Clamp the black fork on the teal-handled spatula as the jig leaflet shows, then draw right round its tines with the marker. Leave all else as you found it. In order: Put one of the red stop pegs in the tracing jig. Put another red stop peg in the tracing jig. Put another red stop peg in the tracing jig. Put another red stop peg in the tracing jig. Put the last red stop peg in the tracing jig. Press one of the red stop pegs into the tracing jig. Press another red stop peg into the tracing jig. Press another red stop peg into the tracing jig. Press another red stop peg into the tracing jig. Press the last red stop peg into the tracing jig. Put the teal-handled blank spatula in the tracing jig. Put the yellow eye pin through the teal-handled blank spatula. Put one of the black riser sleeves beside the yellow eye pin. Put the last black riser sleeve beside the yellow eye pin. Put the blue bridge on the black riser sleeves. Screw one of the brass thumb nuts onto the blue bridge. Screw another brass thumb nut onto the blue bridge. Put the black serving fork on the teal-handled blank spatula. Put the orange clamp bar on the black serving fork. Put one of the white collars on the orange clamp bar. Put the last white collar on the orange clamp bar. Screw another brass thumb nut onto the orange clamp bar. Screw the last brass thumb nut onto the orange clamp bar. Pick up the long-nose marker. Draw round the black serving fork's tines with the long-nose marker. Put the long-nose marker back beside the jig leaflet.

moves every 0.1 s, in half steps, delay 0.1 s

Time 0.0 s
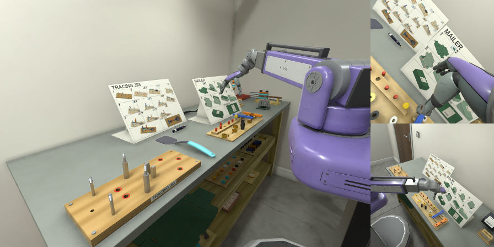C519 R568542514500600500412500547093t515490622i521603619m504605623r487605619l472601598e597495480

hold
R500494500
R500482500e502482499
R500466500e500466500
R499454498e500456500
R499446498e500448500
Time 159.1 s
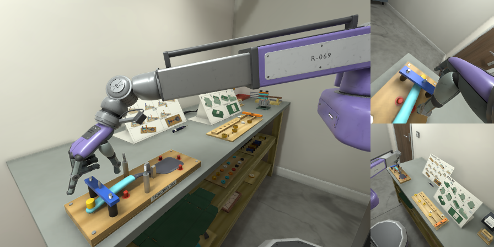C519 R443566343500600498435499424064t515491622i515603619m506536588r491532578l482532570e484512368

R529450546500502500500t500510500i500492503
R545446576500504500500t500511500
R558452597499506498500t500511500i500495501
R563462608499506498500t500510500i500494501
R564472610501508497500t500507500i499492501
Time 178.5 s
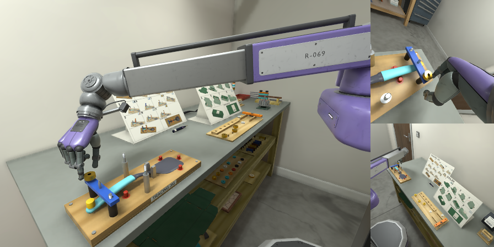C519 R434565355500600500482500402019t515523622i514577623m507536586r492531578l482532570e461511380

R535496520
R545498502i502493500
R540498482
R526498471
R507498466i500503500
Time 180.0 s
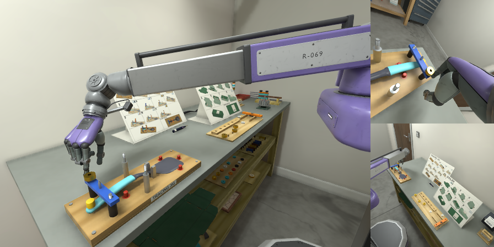C519 R436566359499600500480500402018t515523622i514575623m507536586r492531578l482532570e463511384

R542498477i500499499
R520498467i500502500
R502500464i500504501
R484500468i499508501
R470500481i498510502
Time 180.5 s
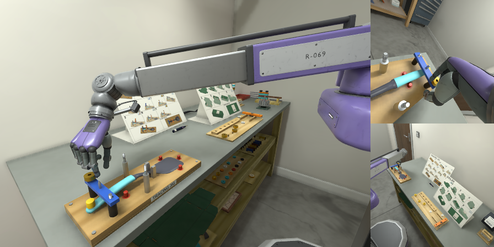C519 R442566352500600500482500402012t515523622i517564622m507536586r492531578l482532570e469511379

R460500498i497511501
R462500517i498505500
R479498531
R498496536i500498500
R517496534i500496500
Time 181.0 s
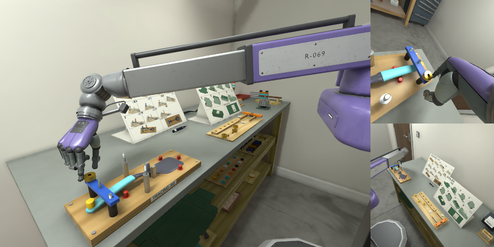C519 R434566354500600500482500402019t515523622i514578623m507536586r492531578l482532570e461512380

R529498526i501494500
R541498508i501493499
R548498490i502494499
R534500472
R515500465
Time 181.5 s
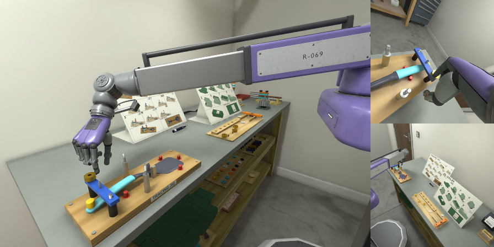C519 R442566357499600500481500402014t515523622i515568622m507536586r492531578l482532570e468511384

R495500465i499505501
R480498470i499508501
R468498486i498510502
R461498502i497509501
R475500507i498503500
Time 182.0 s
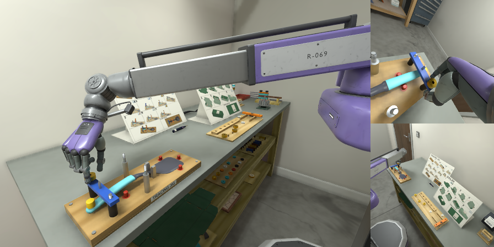C519 R438566350500600500482500402018t515523622i516575623m507536586r492531578l482532570e465512377

R491498504i499499500
Ri500497500
hold
Ri501497500
hold
Ri501497500
Ri500497499
hold
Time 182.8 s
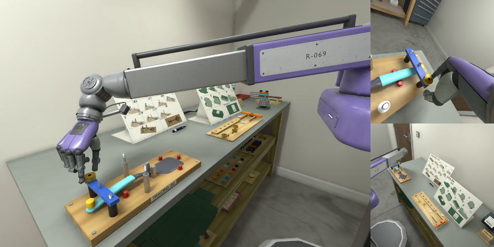C519 R435566351500600500482500402017t515523622i515574623m507536586r492531578l482532570e462512378

R501496506i500496499
R499496512
R499496513
R499496513i501495500
R499498513i501494500
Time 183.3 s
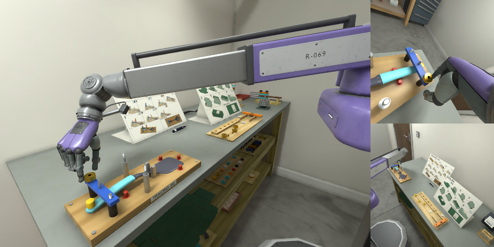C519 R435566352500600500482500402018t515523622i514575623m507536586r492531578l482532570e461512379

R500498515i502493500
R502498514
R505496515i502491500
R507498516
R509498516i502489499
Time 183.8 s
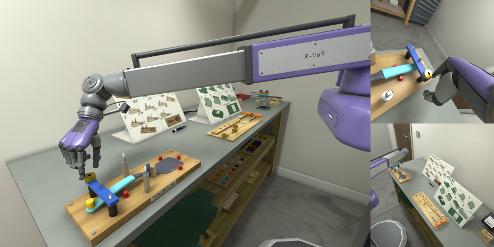C519 R434566355500600500482500402019t515523622i515577623m507536586r492531578l482532570e461512382

R512498512i502487499
R514498511i502487499
R517498510i503487499
R519498509
R519498504
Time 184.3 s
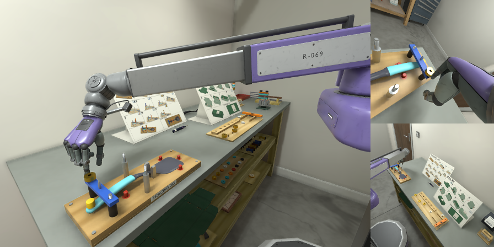C519 R435566358499600500481500402016t515523622i515571623m507536586r492531578l482532570e463512384

R497496499i501496499
R488498497500500500500i499506501
Ri498508501
Ri499507501
Ri499505500
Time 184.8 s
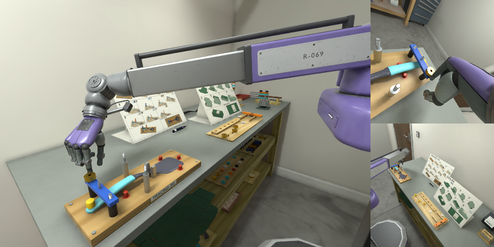C519 R436566358500600500481500402014t515523622i516568623m507536586r492531578l482532570e462512384

hold
R498496501t500499500i499506500
R489496500i499507500
R485498491
R487498475i500502500
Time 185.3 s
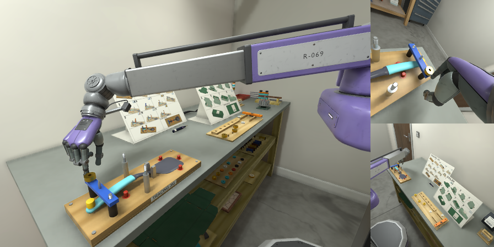C519 R434566358500600500481500402018t515522622i515574623m507536586r492531578l482532570e461512384

R497498464i500499500
R512496462498500501500
R524498470t500504500i500494500
R529500481t500505500i500493500
R523500492i501493500
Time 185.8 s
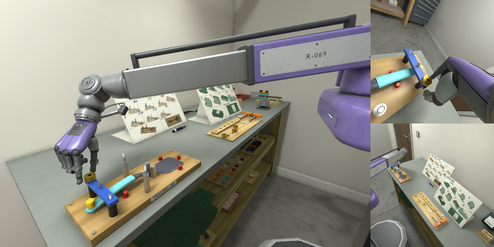C519 R435566349500600500481500402015t515524622i515571623m507536586r492531578l482532570e461512377

Rt500504500i501493499
R504498500t500504500i500498500
Rt500504500i500499500
Rt501506498i501494499
Rt503520492i504477494m500499497r500499497l500500498
Rt503527488i505469490m500498496r500499496l501499496
Rt503522491i504475493m500498496r500499496
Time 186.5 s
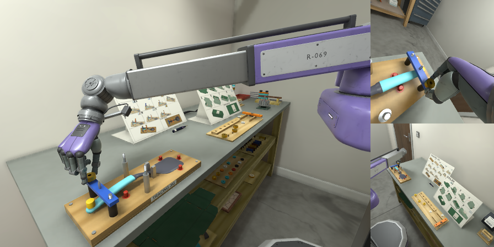C519 R437567349500600499481499402007t515529622i515567623m507536586r492531578l482532569e464512376

Rt503525489i503471490m500498496r500499496l502500496
R504496500500508500500t505530486i504465487m500498496r500499496l501500496
R504498500500522500500t505534483i503462484m500499496r500499496
R504498500500534500500t506535481i499462482m500499496r500499496l501499496
R499496503500540500500t508536481i504463483m500499496r500499496l501500496
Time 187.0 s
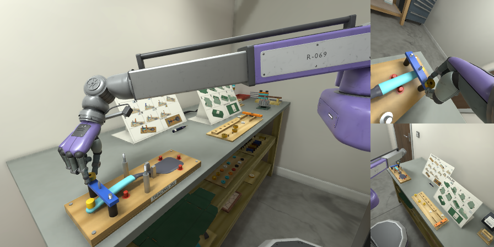C519 R438567348500600499474499403004t514530621i519565623m507533579r492529572l484531563e466513376

R497496503500540500500m500499496r500499496
R495496504501540502500t512535481m500499496r500499496l500500498
R495496504501536502500
R496496506501526502500i505464484m500500497r500500497l500500499
R494496507501518502500
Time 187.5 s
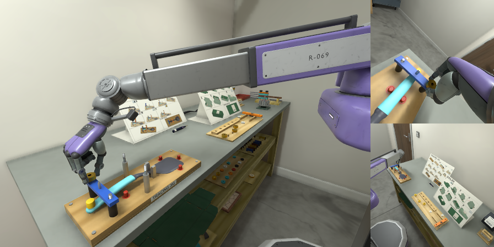C519 R438567348501600499443500418002t512531621i518563622m507531573r492528567l484531558e475512373

R494496507501516502500
R494496507501516502500t512535481m500501498r500500497
R494496507501516502500
R494496507501516502500
R495496509501516502500
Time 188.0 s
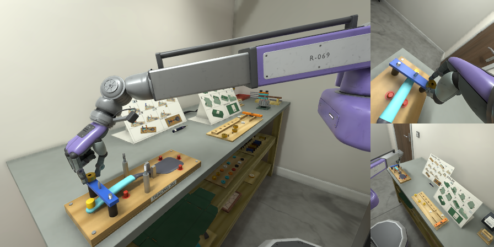C519 R438567348500600499433500426002t512531621i518563623m507532570r492528565l484531557e479512371

R501498502500496500500
Rt513536480i505465484r500501498
hold
hold
hold
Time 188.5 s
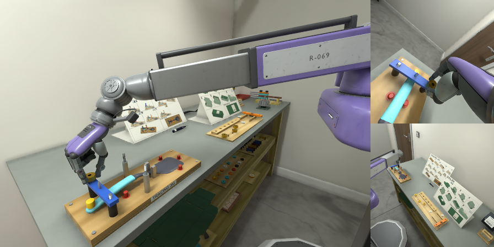C519 R438567347501600499433500426002t514531621i517563622m507532570r492528565l484531556e479512371

Rt507523491i502478493
R498496505t501504499i500496499r499500500l500500501
R498494505t500499500i501500500r500500501l501500500
R498494505i501500500r500499500l501500500
Ri501500500r500500499l501500500
Rt501500500i500501500r500500499l499500500
Rt501497499i500503500l499500500
Rt500491499i498509500m500501507r499501505l500500502
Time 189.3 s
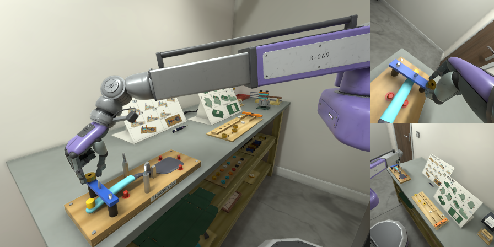C519 R438566348501600499432500426006t514528622i518567623m507533570r492528565l483531556e479512371

Rt500492500i497511500m500502509l500500508
R503494501t500496501i498508500m500502509l500501511
R503484501i499502500r500502507l499501509
R503470503i500498500m500501503r500502506
R510454507502506495500i500496500m500501503r500501503l500501504
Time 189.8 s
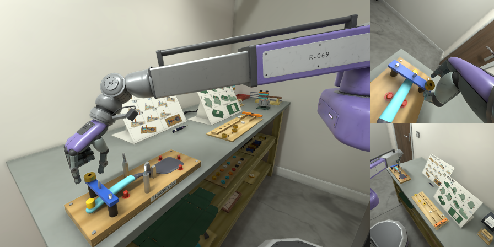C519 R438564348501600499432500427019t515521622i515577623m507534580r492530574l482531566e479511371

R519444518506512489500r500501503
R540450537508516483500m499501503l500501502
R563462558511522480500m499501503l500501502
R579478574515528476500
R585490583516532473500m500501502
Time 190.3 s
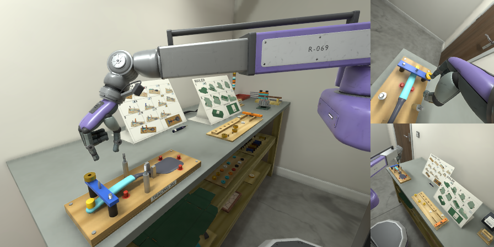C519 R449553357514599505423514438018t515522622i515573623m506536584r492531578l482532570e484499374

R587498584518536472500m500500502l500500501
R588502586521540473500m500500502
R589504587525542473500
R591506587526544475500
R588506586527546477500
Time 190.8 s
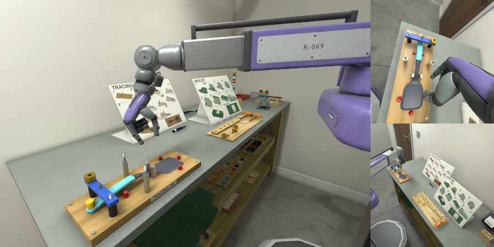C519 R473553380540591512413542473018t515522622i515573623m506536587r492531578l482532570e499494382

R589506587530548478500
R588506586530550480500
R591506587534550483500
R592506588537550486500
R592506588538550487500
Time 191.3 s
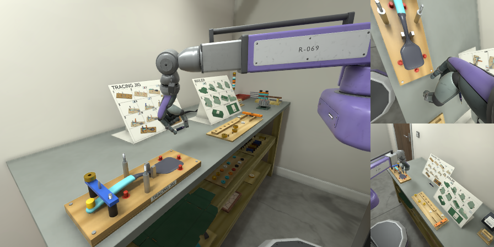C519 R497555403561579511422557526018t515522622i515573623m506536587r492531578l482532570e512496389

R591506587537548490500
R591506587540546491500
R592506588541546495500
R592506588542544497500
R591510587542540497500
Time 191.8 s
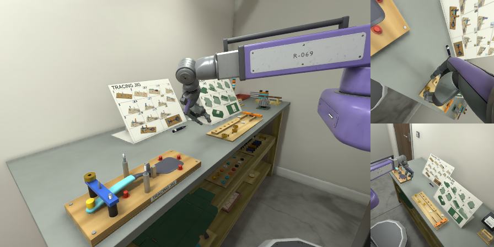C519 R522556426570571507448543574018t515522622i515573623m506536587r492531578l482532570e526502396

R590514585543538498500
R588524581542534501500
R582538577540530502500
R560556557535524500500
R538568536529520500500
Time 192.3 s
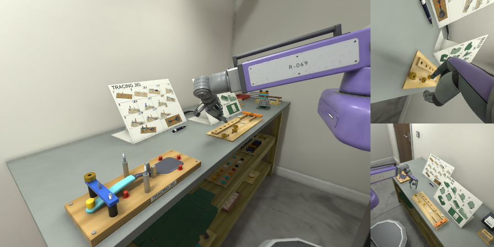C519 R544563447572568509477511597018t515522622i515573623m506536587r492531578l482532570e538514406

R519558518520512500500
R507540506509504500500
R503520501
R502508499
hold
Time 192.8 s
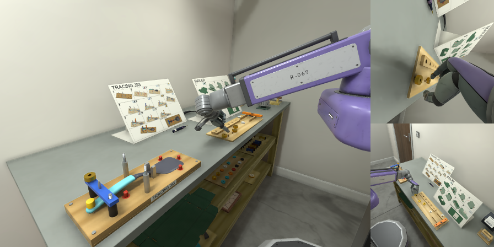C519 R548574450573567512484500599018t515522622i515573623m506536587r492531578l482532570e539528408

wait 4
R500500500
hold
hold
hold
R501510502
R500520504
R500526504
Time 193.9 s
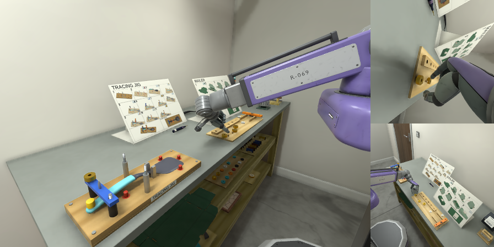C519 R548575450573567512484500599018t515522622i515573623m506536587r492531578l482532570e539529408

R499526503t501502500i500499500
R501524502t501505500i500496500
R501522502t500505500
R503512501500498500500t500505500i500496500
Rt500504500i500495500
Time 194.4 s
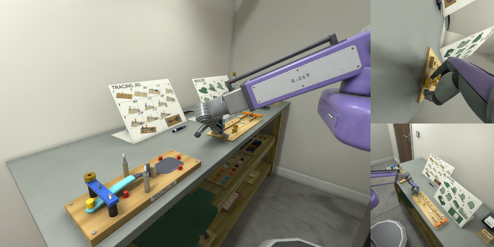C519 R547582450573567512484500599013t515525622i515570623m506536587r492531578l482532570e538535408

R500500500500500500500t500504500i500495500
R500500500t500501500i500498500
Rt501506498i501494499m500499498r500499498l501500499
Rt501508497i501492499m500498496r500499496l501499496
Rt501509498i501491499m500498496l502499496
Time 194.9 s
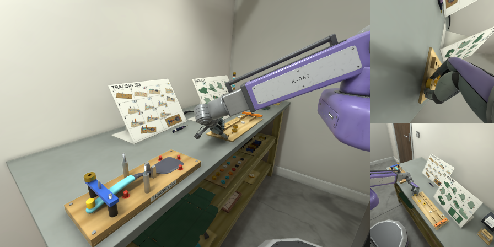C519 R547583450573567512483500599009t515528622i515567623m506536586r492531578l482532570e538535408

Rm500498496r500499496l502499496
R501496502m501498496r500499496l501499496
R500482500t501508498i501493499m501499496r500499496l501499496
R498464496500498500500m500499496r500499496l501499496
R491440484500492500500m500499496r500499496l501500497
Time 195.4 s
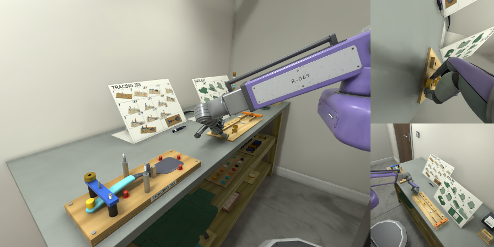C519 R547581450573567512483500599007t515528622i515566623m507533580r492530572l483531563e538534408

R480420470500488500500
R460424443500486500500m500500497r500499496l500501499
R441442421500484500500
R430460406500482500500m500500497r500500497l500500499
R426474402499482498500
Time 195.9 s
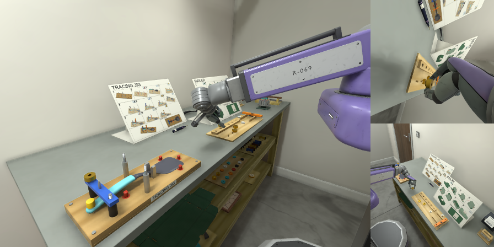C519 R538564439571567521473499596007t515527622i515566623m507532575r492528568l483531560e536520396

R424484398499480498500
R424488398500480500500
R424490398498480501500r499501498
R422490397498480501500
R422488399498478501500
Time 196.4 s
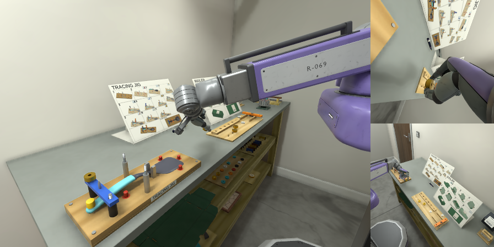C519 R518559413566567534455499589007t515527622i515566623m507532573r492529567l483531559e523516372

R423488396498478501500
R426488397498480501500
R424488398500478500500
R422490399500478500500
R422490397498478501500
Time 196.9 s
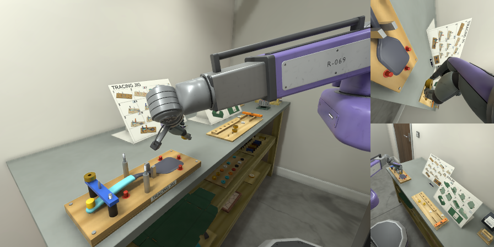C519 R497556386559567546438499579007t515527622i515566623m507532573r492529566l483531558e511514347

R424488398498478501500
R425488400498480501500
R424490398498480501500
R422492399500480500500
R422496397500480500500
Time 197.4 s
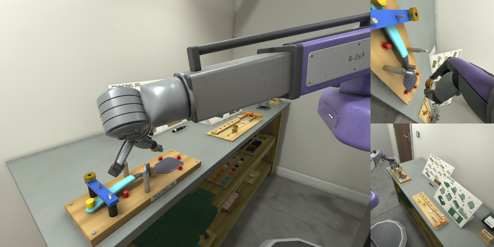C519 R475553359549567556424500566007t515527622i515566623m507532573r492529566l483531558e497512323

R425504400498482501500
R436522415498484501500
R450540432498486501500
R472546462498490501500
R489540485
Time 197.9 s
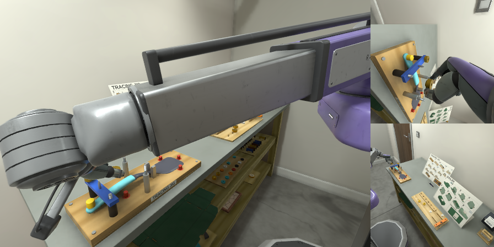C519 R457557335540566563415500553007t515527622i515566623m507532573r492529566l483531558e484516302

R499524498
hold
hold
hold
hold
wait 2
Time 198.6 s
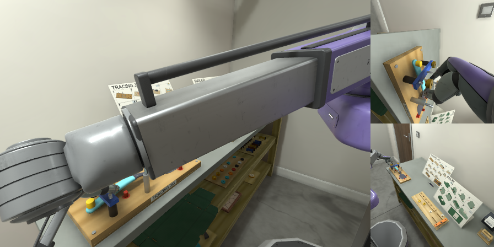C519 R455563333538567564414500551007t515527622i515566623m507532573r492529566l483531558e483521300

hold
R504504494
R506508489501500497500
R506508493
R502508499
R501508502
R501506502
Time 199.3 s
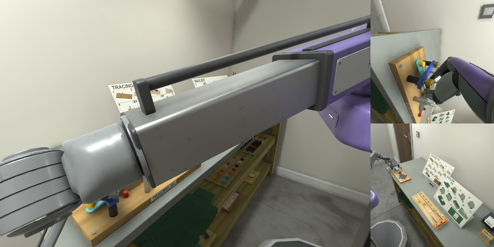C519 R456565332539566564414501551007t515527622i515566623m507532573r492529566l483531558e483523299

hold
R503502501
hold
Rt501510497i501494499r500500498
R501500502
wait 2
Rt501505499i501497500r500500499
R501498502t500500501i499500500r500500501
Rt500499500i500501500r499500500
Rr500500499
Rt500500499i500501500r500500499
Rt500499499i500502500
